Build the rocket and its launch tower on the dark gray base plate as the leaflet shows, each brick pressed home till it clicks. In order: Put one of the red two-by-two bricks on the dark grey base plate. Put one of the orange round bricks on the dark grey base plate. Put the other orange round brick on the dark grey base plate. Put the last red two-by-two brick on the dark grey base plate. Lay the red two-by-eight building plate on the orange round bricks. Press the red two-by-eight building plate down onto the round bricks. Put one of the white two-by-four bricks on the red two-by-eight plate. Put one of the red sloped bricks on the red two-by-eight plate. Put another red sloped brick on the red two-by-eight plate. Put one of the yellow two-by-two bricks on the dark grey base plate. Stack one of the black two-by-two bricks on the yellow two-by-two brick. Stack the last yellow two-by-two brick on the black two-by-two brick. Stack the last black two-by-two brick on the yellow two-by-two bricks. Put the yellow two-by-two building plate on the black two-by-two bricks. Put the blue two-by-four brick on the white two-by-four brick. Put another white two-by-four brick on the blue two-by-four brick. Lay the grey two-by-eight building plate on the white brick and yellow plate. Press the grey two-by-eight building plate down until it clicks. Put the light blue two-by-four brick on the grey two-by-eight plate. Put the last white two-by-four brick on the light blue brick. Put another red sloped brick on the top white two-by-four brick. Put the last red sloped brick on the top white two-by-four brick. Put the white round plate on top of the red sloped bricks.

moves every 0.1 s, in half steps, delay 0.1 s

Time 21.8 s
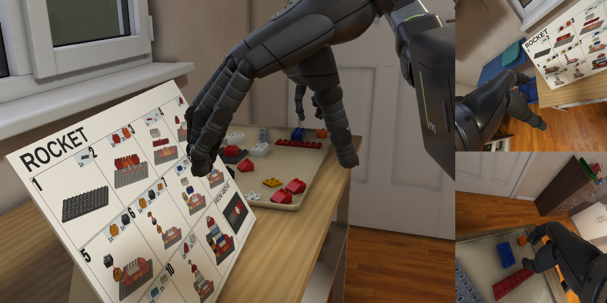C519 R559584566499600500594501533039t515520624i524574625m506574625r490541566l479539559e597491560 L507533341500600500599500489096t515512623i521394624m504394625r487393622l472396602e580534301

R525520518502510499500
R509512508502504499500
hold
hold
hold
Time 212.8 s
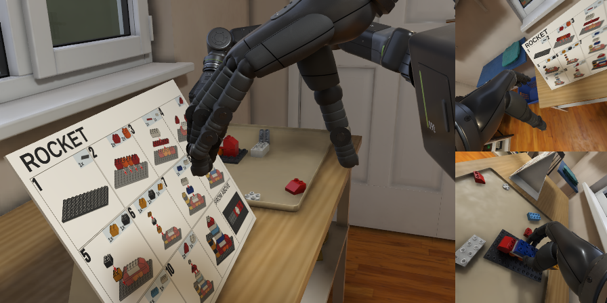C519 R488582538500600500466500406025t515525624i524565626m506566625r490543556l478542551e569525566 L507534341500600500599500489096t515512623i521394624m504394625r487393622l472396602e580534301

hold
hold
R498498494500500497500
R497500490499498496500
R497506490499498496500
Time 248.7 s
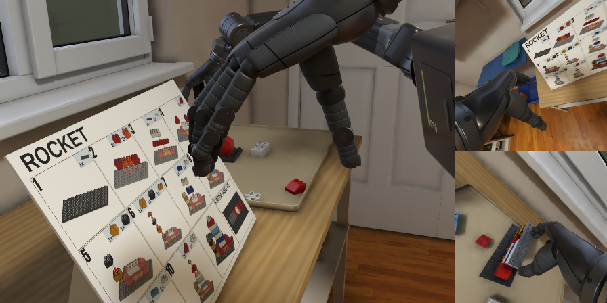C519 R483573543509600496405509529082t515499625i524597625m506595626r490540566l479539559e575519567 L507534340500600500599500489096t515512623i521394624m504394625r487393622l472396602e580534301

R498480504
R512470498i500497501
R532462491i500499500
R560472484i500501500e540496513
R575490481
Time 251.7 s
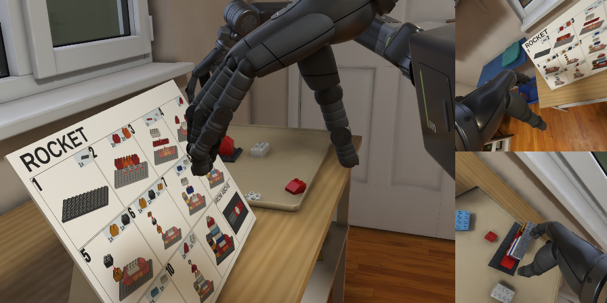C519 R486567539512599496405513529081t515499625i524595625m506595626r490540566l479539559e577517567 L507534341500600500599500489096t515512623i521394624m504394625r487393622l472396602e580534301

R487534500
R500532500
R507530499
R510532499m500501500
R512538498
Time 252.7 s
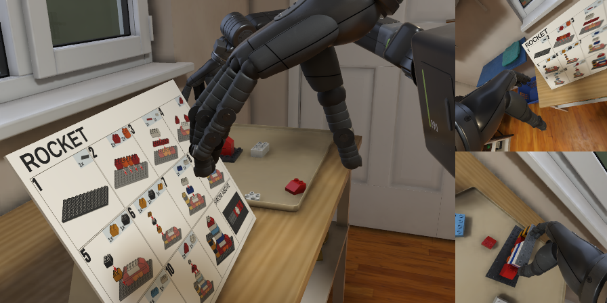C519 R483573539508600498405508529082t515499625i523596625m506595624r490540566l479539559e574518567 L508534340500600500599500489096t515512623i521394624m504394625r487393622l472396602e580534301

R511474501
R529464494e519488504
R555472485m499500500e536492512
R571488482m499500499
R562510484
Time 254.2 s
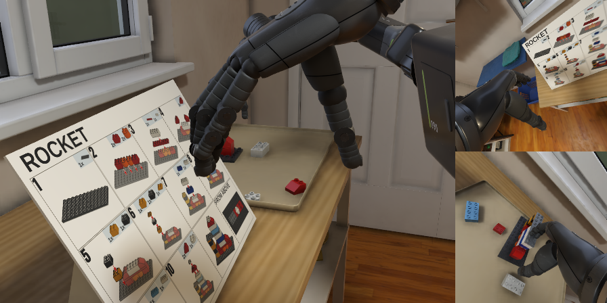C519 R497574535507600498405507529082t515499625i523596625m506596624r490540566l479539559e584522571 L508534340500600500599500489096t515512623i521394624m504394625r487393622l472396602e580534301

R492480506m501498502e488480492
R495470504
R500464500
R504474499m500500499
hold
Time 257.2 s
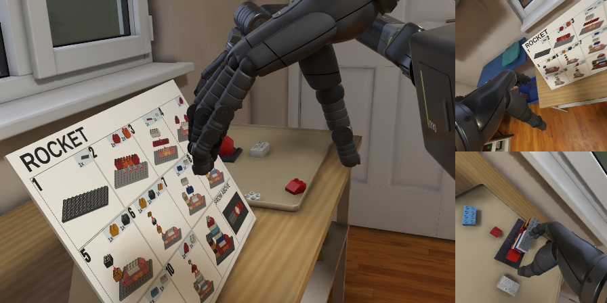C519 R494569536511599497405512529081t515499625i524595625m507595625r490540566l479539559e581518569 L507533341500600500599500489096t515512623i521394624m504394625r487393622l472396602e580534301

R513536497
R509534498
R509530498
R512538498
R510544499i501501500
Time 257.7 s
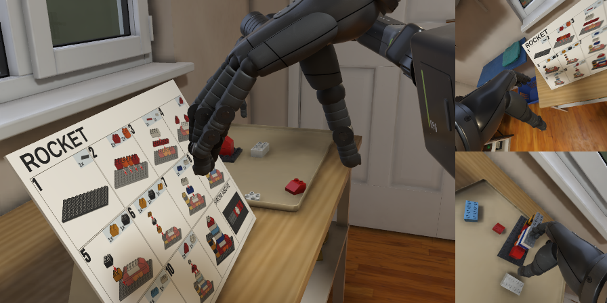C519 R496574535508600497405509529082t515499625i523595625m506596625r490540566l479539559e584521570 L508533340500600500599500489096t515512623i521394624m504394625r487393622l472396602e580534301

R506528500
R500510506
R494492505i501499501m500498502
R490478506m500498502
R482466507e480476488
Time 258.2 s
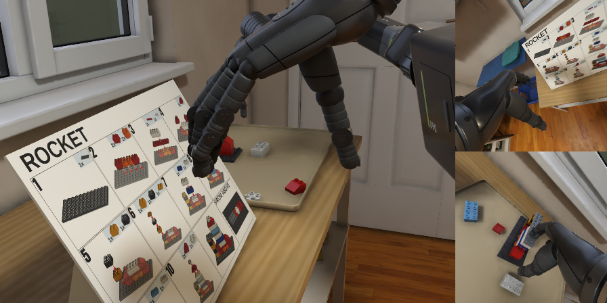C519 R496573535509600497405510529081t515499625i524594626m506595625r490540566l479539559e584521570 L507534341500600500599500489096t515512623i521394624m504394625r487393622l472396602e580534301

R471460509i501501500e477468485
R451470513i500501500m500500499
R439490518m500501499
R443510517i499500500
R465524511
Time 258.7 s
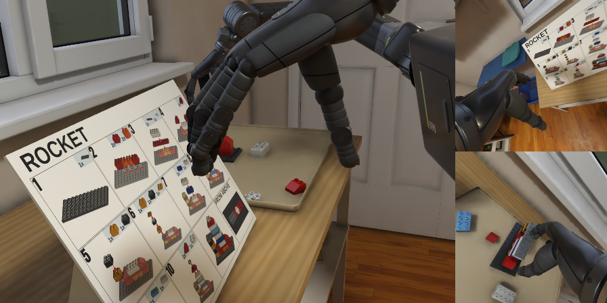C519 R486568538512599496405513529081t515499625i524596626m506595625r490540566l479539559e577516567 L507533341500600500599500489096t515512623i521394624m504394625r487393622l472396602e580534301

R488532505
R501534502
R507532499
R512534498
R512544498
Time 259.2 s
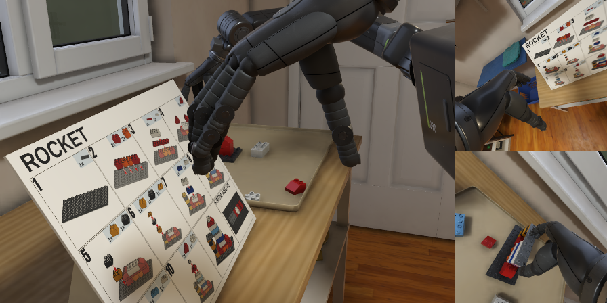C519 R483573539509600497405510529082t515499625i523595626m506595624r490540566l479539559e574517566 L508533341500600500599500489096t515512623i521394624m504394625r487393622l472396602e580534301

R513550500i501499500
R507534502m501499502
R501516504i502498500
R495498504e483486489
R495486504i501498500m501498503e485482489
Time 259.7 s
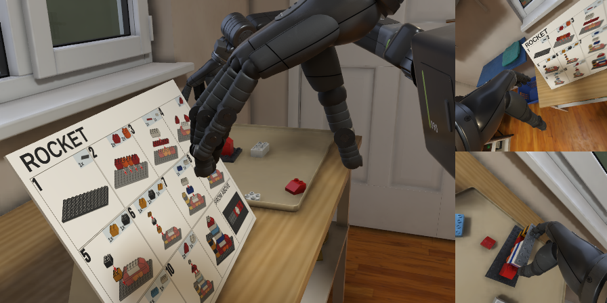C519 R483573539507600498405507529081t515499625i524595625m506595624r490540566l479539559e575519567 L508534340500600500599500489096t515512623i521394624m504394625r487393622l472396602e580534301

R497484503
Ri499500500m501501501
Rm500501499
Rm499501499
Rm499501499
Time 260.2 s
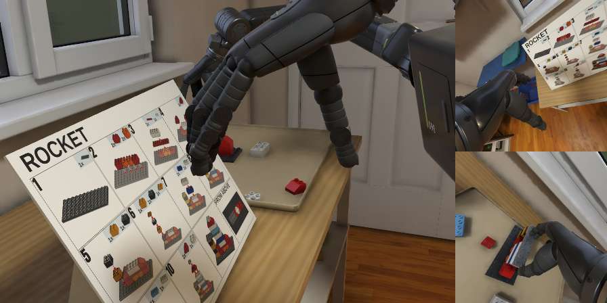C519 R482571539512599497405512529081t515499625i524595625m507595626r490540566l479539559e573516565 L507533341500600500599500489096t515512623i521394624m504394625r487393622l472396602e580534301

R503492500
R503480500
R504474499
hold
hold
hold
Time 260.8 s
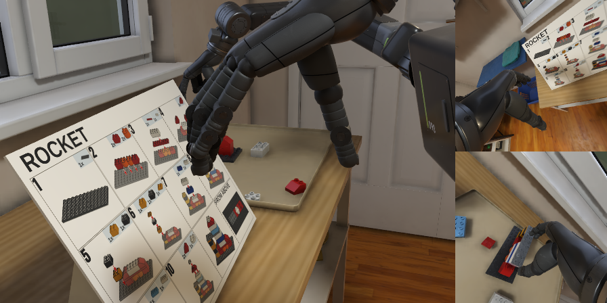C519 R482568539512599496405512529081t515499625i523595625m506595626r490540566l479539559e573515565 L507533341500600500599500489096t515512623i521394624m504394625r487393622l472396602e580534301

R501500502
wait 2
R500492487500488500500t500505500i500494500m500495500
R497488471501472502500t500510500i500488500m500489500
R490496451500450503500t499511500i500488500m500488500
R489512441500434503500t499511500i500488500m500488500
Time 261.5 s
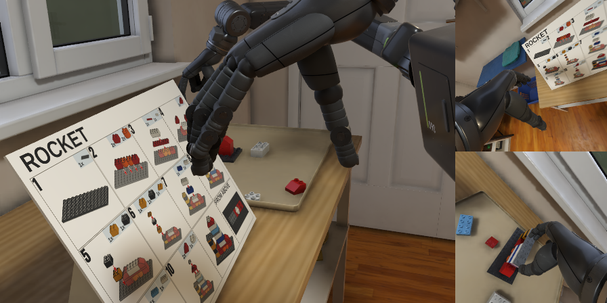C519 R482567536512599498402512518066t516505625i523586625m506588626r490540566l479539559e573515565 L507533341500600500599500489096t515512623i521394624m504394625r487393622l472396602e580534301

R488522439498426504500t500510500i500495500m500494500e481516496
R489522444500422506500t500508500i500495500m500495500e479514494
R490520448498422507500t500502500m500496500
R491520450498422504500t500498500i500499500m500499500
R493520451497422503500t500506499i500496500m500495499r500500499
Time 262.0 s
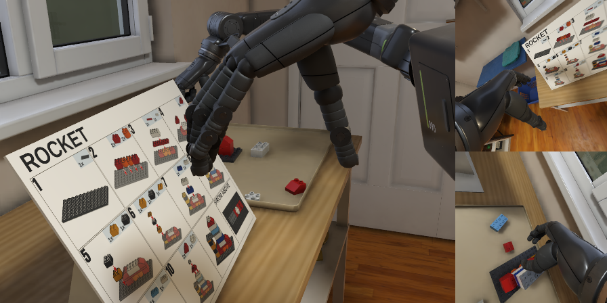C519 R478572523508600504409509459045t515516625i523576625m506577626r490540566l479539559e568519564 L507534341500600500599500489096t515512623i521394624m504394625r487393622l472396602e580534301

R491518452497422503500t500502500i500499500m500499500r500500501
R493518454495422504500t500506499i500497499m500496499r500500499e454528476
R491518452495422504500t500499500i500501500m500501500r500500501e447526469
R491518452495422504500e440522459
R490518451495422504500
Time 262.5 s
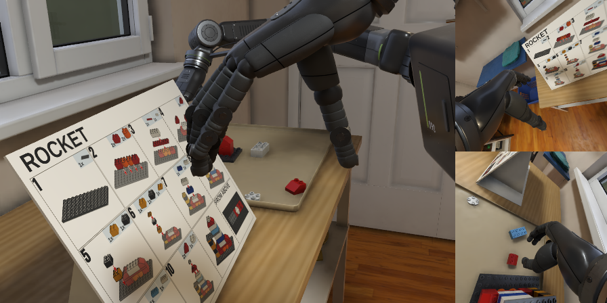C519 R476576511503600505451505413039t515520624i523574625m506575625r490540566l479539559e557525559 L507534341500600500599500489096t515512623i521394624m504394625r487393622l472396602e580534301

R490520448496422501500
R490522445496424501500t500499500
R489524444496428501500
R489526447496434501500e434520419
R492532460497448500500
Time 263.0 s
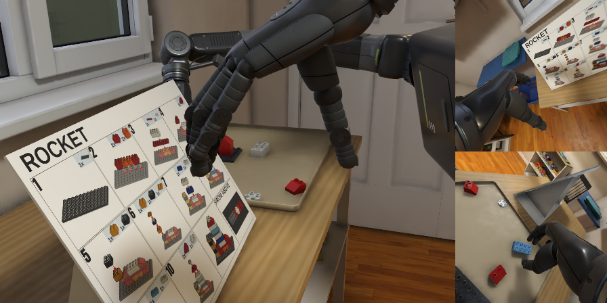C519 R473582498500600501511501401042t515518624i523575625m506576625r490540566l479539559e542532545 L507534341500600500599500489096t515512623i521394624m504394625r487393622l472396602e580534301

R497534474499466498500
R501526492500484500500
R502512499500494500500
R501502502
hold
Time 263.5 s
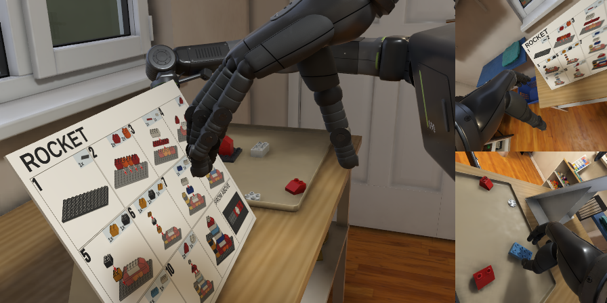C519 R472588494500600500531500405042t515518624i523575625m506576625r490540566l479539559e534535535 L507534341500600500599500489096t515512623i521394624m504394625r487393622l472396602e580534301

hold
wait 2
R501504502
R501514502
R501526502
R501532502
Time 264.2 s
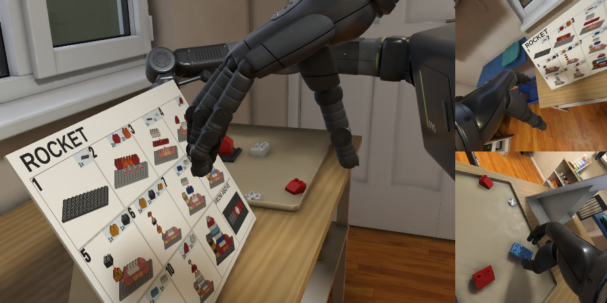C519 R471589494500600500531500405042t515518624i523575625m506576625r490540566l479539559e534536535 L507534341500600500599500489096t515512623i521394624m504394625r487393622l472396602e580534301

R501532502
R501528502t500503500i500497500m500498500
R503520500t500505500i500495500m500495500
R503514500
Rt500504500i500495500m500495500
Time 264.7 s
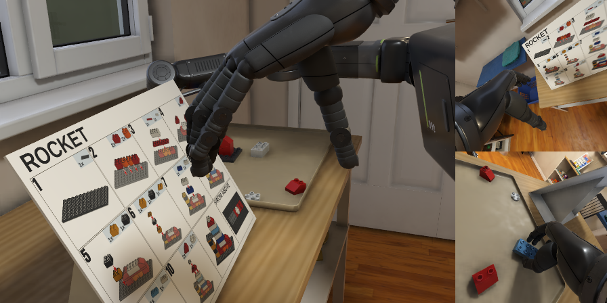C519 R471596493500600500531500405036t515521624i523572625m506572625r490540566l479539559e534540534 L507534341500600500599500489096t515512623i521394624m504394625r487393622l472396602e580534301

R503502503t500504500i500495500m500495500
Ri500495500m500495500
Rt500499500i500499500m500495500
R501500502t501511497i499495498m500496498r500500498l500500499
R501496502t502525493i499489497m500491496r500500497l500500498
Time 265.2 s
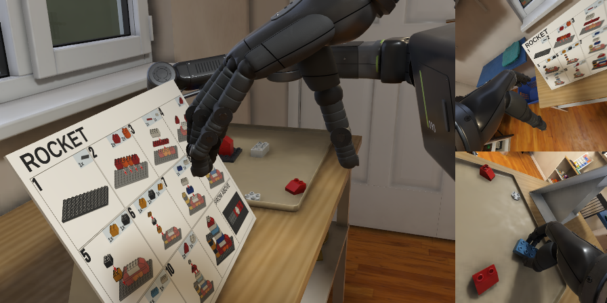C519 R471597494500600500531500405029t515523625i524567626m506567626r490540566l479539559e534540534 L507534341500600500599500489096t515512623i521394624m504394625r487393622l472396602e580534301

R504476505500502500500t504535487i498485495m499487494r500500497l501500497
R507452518498506501500t503533488i498484495m499486494r500500497e511472519
R516434550498516501500i498483495m499484494r500500497l501501497e530460548
R526428583500528500500r500500497
R532428606500538500500r500500497l500500498
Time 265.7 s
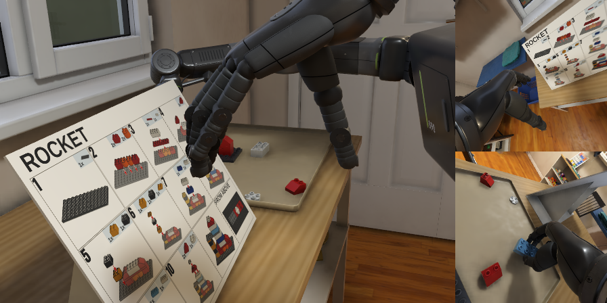C519 R473589499500600500525500403025t515526624i523567625m506567625r490540562l479540555e536536538 L507534340500600500599500489096t515512623i521394624m504394625r487393622l472396602e580534301

R533428611500544500500r500500497l500500498
R533428611500546500500e576470572
R534432608500544500500e572470560
R532434606500540500500r500501498l500501498e568474550
R530444600499536498500e559484539
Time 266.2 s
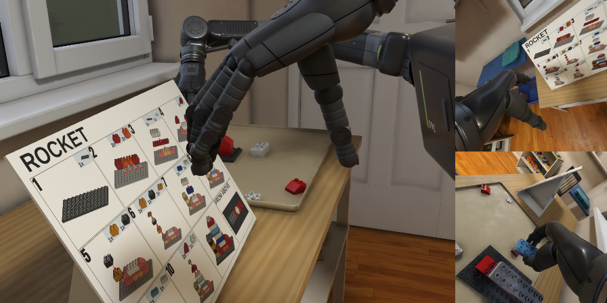C519 R480572525499600500490500401025t515526624i523566625m506567625r491540558l479540553e554529557 L507533341500600500599500489096t515512623i521394624m504394625r487393622l472396602e580534301

R525474579499526498500e544492528
R517504554500516500500r499501499l500501499e530506520
R508520525502508499500
R502514509
R503506500r500502499
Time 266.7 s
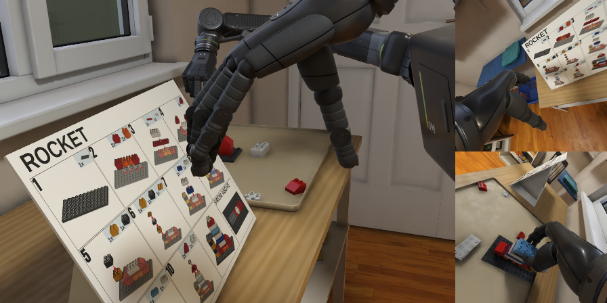C519 R484570539500600500474500404025t515526624i523566625m506567625r490541556l478542551e564528563 L507534341500600500599500489096t515512623i521394624m504394625r487393622l472396602e580534301

hold
R503500500
hold
hold
hold
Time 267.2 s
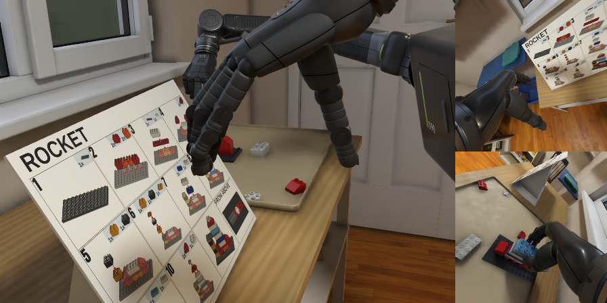C519 R485571539500600500473500404025t515526624i523566625m506567625r490543556l478542550e564528563 L507534341500600500599500489096t515512623i521394624m504394625r487393622l472396602e580534301

hold
R499506498
R496514498497498500500
R497516500
hold
R506502500
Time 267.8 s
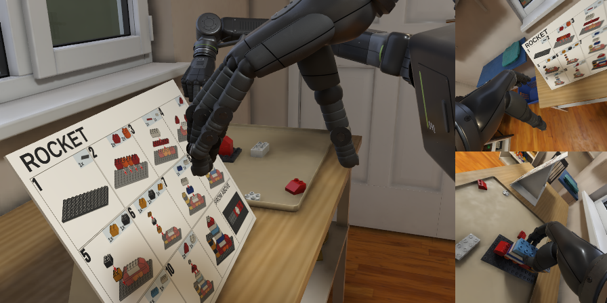C519 R484572539501600499474499403025t515526624i523566625m506566625r490543556l478542550e563529563 L507534341500600500599500489096t515512623i521394624m504394625r487393622l472396602e580534301

R510496499
R505498503
R500500506
R493500504
R492500496
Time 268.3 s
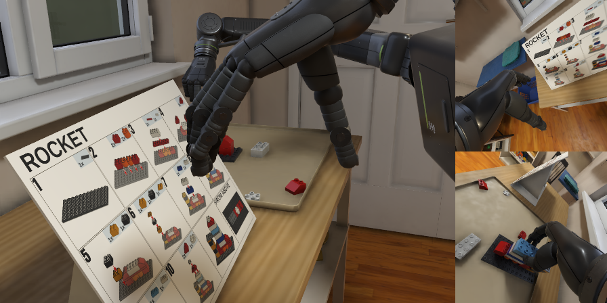C519 R484572539501600499474499403025t515526624i524567625m506567625r490543556l478542550e563529563 L507534341500600500599500489096t515512623i521394624m504394625r487393622l472396602e580534301

R500500494
R510502494
R512508498
R505514503
R501520504
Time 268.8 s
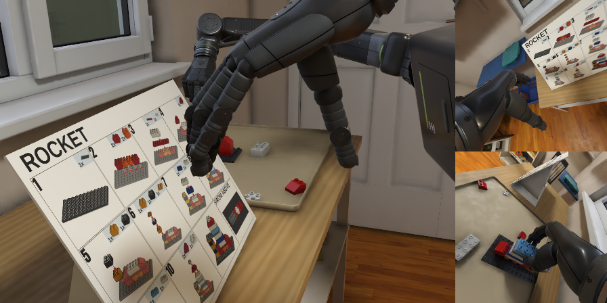C519 R484572538500600499474499403025t514526624i523566625m506567625r490543556l478542550e563530563 L507534341500600500599500489096t515512623i521394624m504394625r487393622l472396602e580534301

R503526503
R504530505
R504532505
hold
R504524505
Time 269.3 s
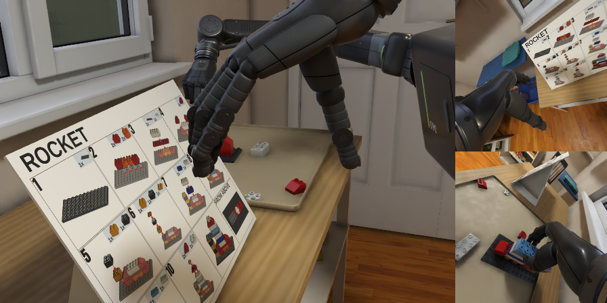C519 R484574538499600499474499403025t514526624i523566625m506566625r490543556l478542550e563531563 L508534340500600500599500489096t515512623i521394624m504394625r487393622l472396602e580534301

R502518506
R502510506
R501504504
R500500506e497490497
Re497490497
hold
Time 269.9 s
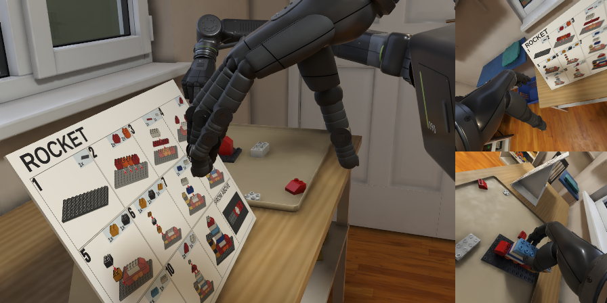C519 R484573538501600499474499403025t515526624i524566625m506566625r490543556l478542550e563530563 L507534341500600500599500489096t515512623i521394624m504394625r487393622l472396602e579534301

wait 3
R504500502t502517495i499491497m500492497
R504498502t499500500i500499500m500499500
Rt500499500i500501500m500501500
Rt500499500i500502500m500502500
R501496502t500499500i500502500m500502500
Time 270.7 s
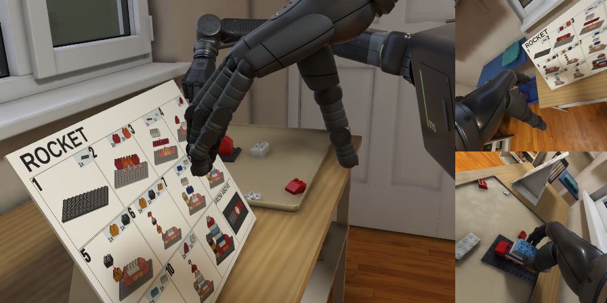C519 R484573539501600499474499403029t514523624i524567625m506567625r490543556l478542550e563529563 L507534341500600500599500489096t515512623i521394624m504394625r487393622l472396602e580534301

R503492500t500498500i500503500m500502500
R502472499t501493500i500507500m500508500r500498504l500499503
R507456499500494500500t501494500m500507500r500499503
R530454498500472500500t500497500m500504500r500498507l501498506
R557472499500448500500r500500504l500499503
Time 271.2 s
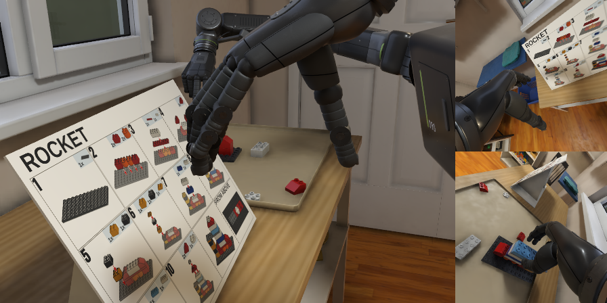C519 R485568539501600499477499403043t515518624i524575625m506576625r490542559l478541553e563528563 L507533341500600500599500489096t515512623i521394624m504394625r487393622l472396602e580534301

R571496500500432500500r500500503
R571514503500428500500r500500502l500500502e505504503
R568522503502426499500
R564524501502426499500r500500502
R562524500500426500500r500500502l501500502
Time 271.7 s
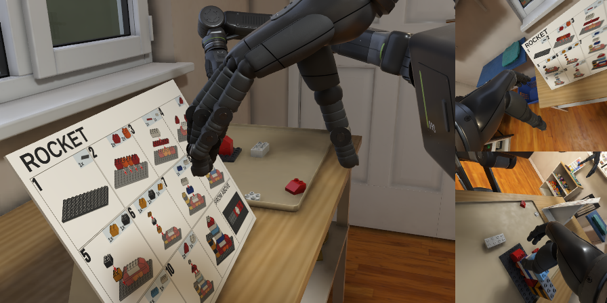C519 R500569539500600500530500405043t515518624i524576625m506576625r490541564l478539558e564528564 L507534341500600500599500489096t515512623i521394624m504394625r487393622l472396602e580534301

R562528500500426500500
R561532501500428500500r500499501e507506505
R558540501500428497500
R551548501499432498500
R543556501499438498500e503512503
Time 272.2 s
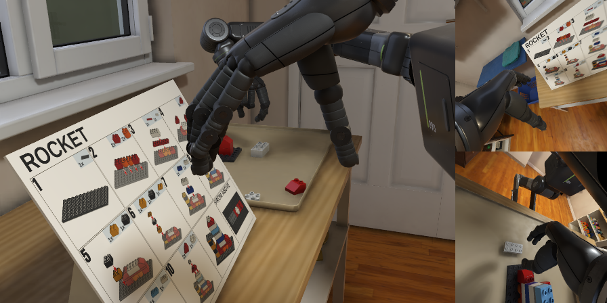C519 R514577539500600501579500438043t515518624i524576625m506576625r490540566l479539559e566530565 L507533341500600500599500489096t515512623i521394624m504394625r487393622l472396602e580534301

R527552501500454500500e500500500
R516544500500470500500e496498498
R504528499
R504514499500496500500
hold
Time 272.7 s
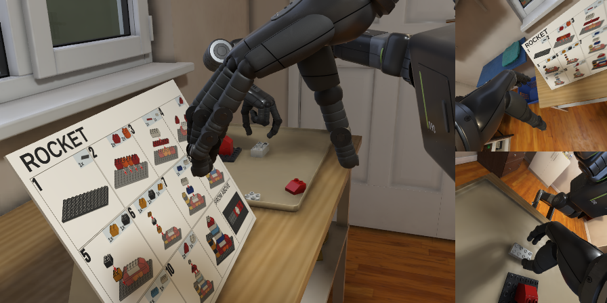C519 R518587539500600500593500463043t515518624i524576625m506576625r490540566l479539559e566532565 L507534341500600500599500489096t515512623i521394624m504394625r487393622l472396602e580534301

R503500500
hold
hold
R500498500
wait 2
R503506500
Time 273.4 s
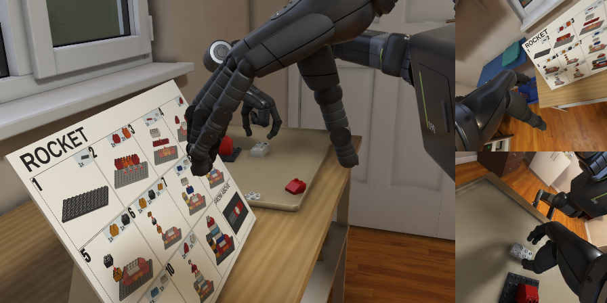C519 R518588539500600500593500463043t515518624i524576625m506576625r490540566l479539559e566532565 L507534341500600500599500489096t515512623i521394624m504394625r487393622l472396602e580534301

R502514499
R502524499
R500530500
R501532502
R501528502t500503500i500497500m501497500
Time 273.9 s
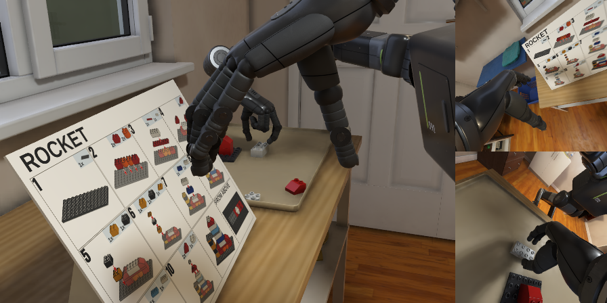C519 R518592539500600500593500463043t515518624i524576625m506576625r490540566l479539559e565533565 L507534341500600500599500489096t515512623i521394624m504394625r487393622l472396602e580534301

R503520500t500505500i500495500m501495500
R503514500500500500500i500495500m500495500
Rt500504500i500495500m500495500
R500504500t500504500i500495500m500495500
R500500500t500504500i500495500m500495500
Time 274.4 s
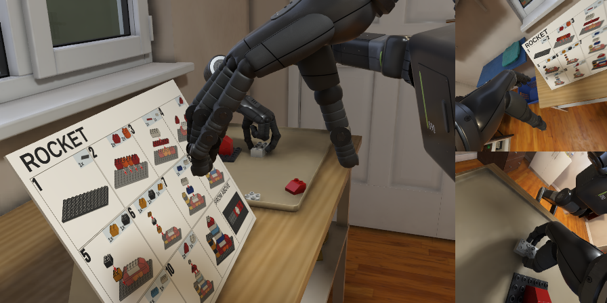C519 R518597539500600500593500463032t515523624i524570625m506570625r490540566l479539559e565535565 L507534341500600500599500489096t515512623i521394624m504394625r487393622l472396602e580534301

Rt500499500i500495500m500498500
Rt501511497i499495498m500495498r500500499l500500499
R501496502t502525493i498490497m499490496r500500497l500500497
R503480500500504500500t504535487i498485495m499486494
R503456500500510500500t504533488r500500497l501500497
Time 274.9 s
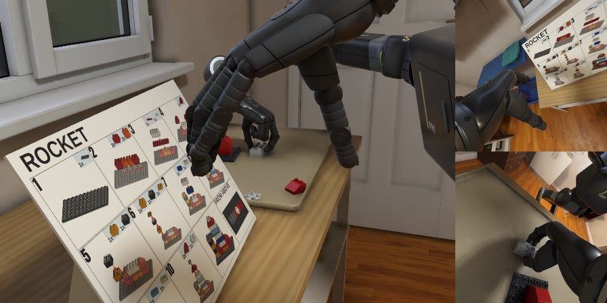C519 R518597539500600500593500463027t515525624i523567625m506567625r490540565l479539558e565536565 L507534341500600500599500489096t515512623i521394624m504394625r487393622l472396602e580534301

R503424500500528500500i498483494m499484493r500500497l501501498e516472507
R502404499500546500500l501501498e527466511
R497394500500562500500r500500497l500500498
R493400501500570500500
R480410501500572500500m500484494r500501497l500500498
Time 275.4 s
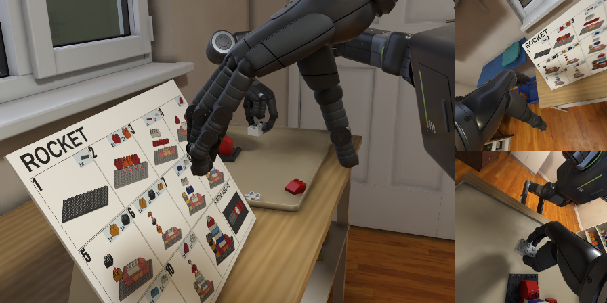C519 R518580538500600501580500440025t515526624i523567625m505566625r490540560l479540554e569530567 L507533341500600500599500489096t515512623i521394624m504394625r487393622l472396602e580534301

R466420500498572501500
R448436500498574501500e500478497
R432454500500574500500t503533488r499501499l500501499
R418474502500574500500
R409488501500572500500
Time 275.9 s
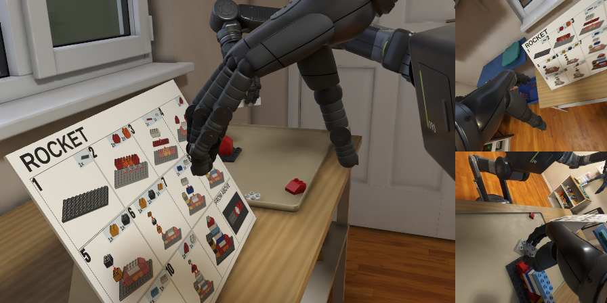C519 R508563539500600500532500405025t515526624i523566625m506566625r490541557l479540552e572525567 L507533341500600500599500489096t515512623i521394624m504394625r487393622l472396602e580534301

R405496502501568502500t503533487r500501499l500501499
R409500501501558502500e463488478
R429510500501544502500
R453518500501528502500
R479520500501514502500
